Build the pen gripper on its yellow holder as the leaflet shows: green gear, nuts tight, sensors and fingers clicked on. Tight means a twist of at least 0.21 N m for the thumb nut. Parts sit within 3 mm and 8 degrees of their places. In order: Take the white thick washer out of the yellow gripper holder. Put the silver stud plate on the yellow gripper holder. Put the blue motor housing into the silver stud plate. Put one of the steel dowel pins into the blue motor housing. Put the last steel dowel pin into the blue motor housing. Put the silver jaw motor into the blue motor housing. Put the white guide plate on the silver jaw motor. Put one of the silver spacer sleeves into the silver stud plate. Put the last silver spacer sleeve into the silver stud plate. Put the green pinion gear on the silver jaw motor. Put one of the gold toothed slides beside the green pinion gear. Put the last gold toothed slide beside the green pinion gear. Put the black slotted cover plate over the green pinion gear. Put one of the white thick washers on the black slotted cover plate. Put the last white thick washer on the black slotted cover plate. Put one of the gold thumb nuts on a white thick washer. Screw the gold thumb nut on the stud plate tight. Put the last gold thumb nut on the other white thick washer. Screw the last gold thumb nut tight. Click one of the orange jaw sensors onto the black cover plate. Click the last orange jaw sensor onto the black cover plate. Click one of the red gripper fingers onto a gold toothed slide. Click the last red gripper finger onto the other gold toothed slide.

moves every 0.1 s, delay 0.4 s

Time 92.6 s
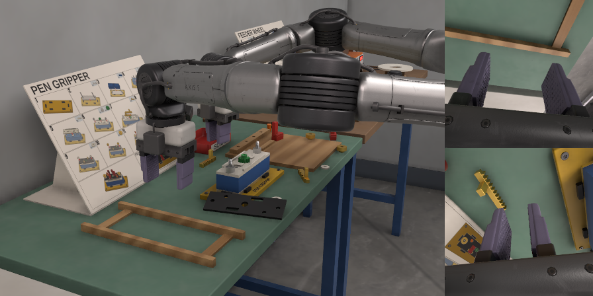C519 R498612594500600500575500434023e571548625 L475597490500600500588500452062e531542431

hold
hold
hold
R501507501
R501514500
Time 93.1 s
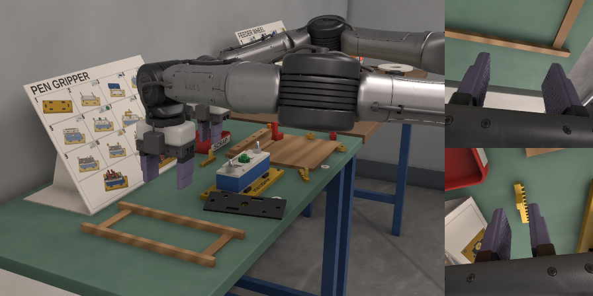C519 R493615604500600499587500450023e570552625 L475597490500600500588500452062e531542431

R501519500
R500518499
R500514500
R500509500
R500505500
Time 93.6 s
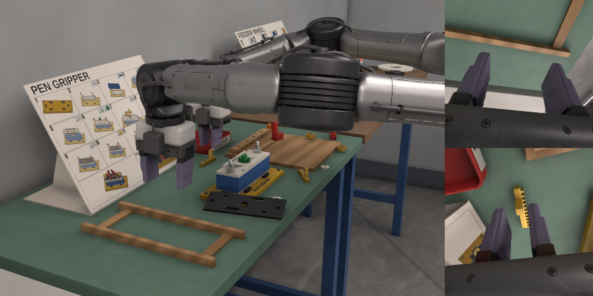C519 R494619603500600500587500450023e570553625 L475597490500600500588500452062e531542431

hold
hold
R500500500500500500477
Re498496499
hold
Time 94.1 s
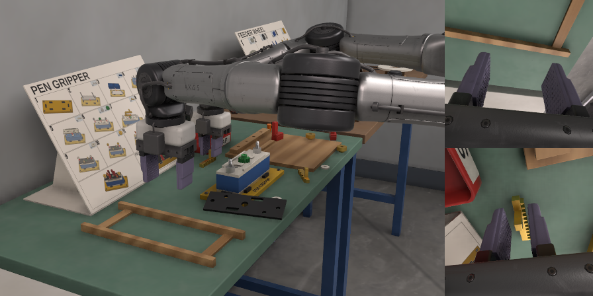C519 R494624603500600500587500450023e570557625 L475597490500600500588500452062e531542431

hold
hold
R500500500
hold
hold
R500498500
